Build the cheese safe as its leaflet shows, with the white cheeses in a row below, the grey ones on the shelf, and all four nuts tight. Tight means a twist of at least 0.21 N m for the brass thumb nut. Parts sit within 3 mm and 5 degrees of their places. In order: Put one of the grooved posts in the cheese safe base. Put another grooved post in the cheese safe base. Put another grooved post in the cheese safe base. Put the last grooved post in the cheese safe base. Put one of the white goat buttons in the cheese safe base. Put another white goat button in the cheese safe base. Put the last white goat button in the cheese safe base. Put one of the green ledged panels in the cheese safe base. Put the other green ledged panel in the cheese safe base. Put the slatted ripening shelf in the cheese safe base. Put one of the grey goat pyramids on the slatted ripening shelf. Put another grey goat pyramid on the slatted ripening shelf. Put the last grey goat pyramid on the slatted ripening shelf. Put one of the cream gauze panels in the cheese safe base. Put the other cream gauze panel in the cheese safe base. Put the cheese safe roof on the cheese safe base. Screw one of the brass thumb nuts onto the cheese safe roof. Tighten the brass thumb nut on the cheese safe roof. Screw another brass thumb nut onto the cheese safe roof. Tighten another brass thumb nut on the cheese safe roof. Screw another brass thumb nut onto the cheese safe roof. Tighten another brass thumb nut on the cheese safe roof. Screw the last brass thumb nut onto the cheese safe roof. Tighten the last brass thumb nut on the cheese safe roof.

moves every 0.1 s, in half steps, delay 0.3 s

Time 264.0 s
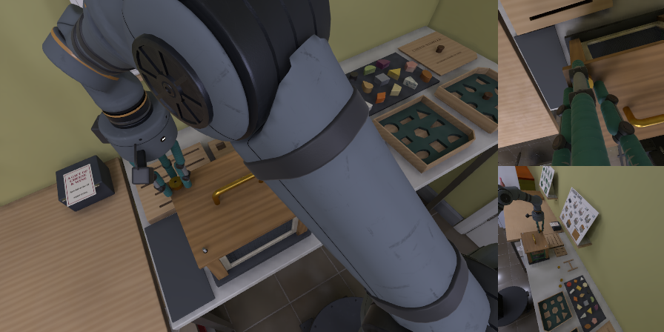C555 R451613323500600500555500583034e495520288

R500498500500534500500e497508495
R500500500500552500500
R500500500500568500500
R500500500500580500500
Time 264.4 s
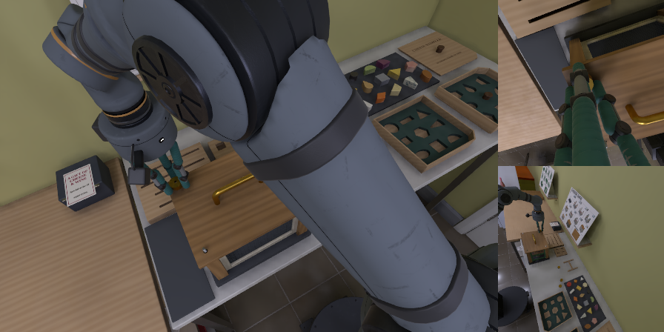C555 R451613323500600500563500578027e495520288

R500500500502584499500
R500500500502584499500
R500498500502584499500
R499498498502584499500
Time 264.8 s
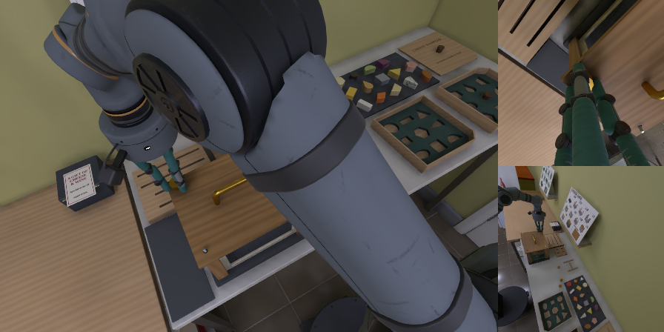C555 R451613323500600500594500535026e495522287

R499498498502584499500
R499498498500584500500e497516492
R499498498500584500500
R499498498502584499500
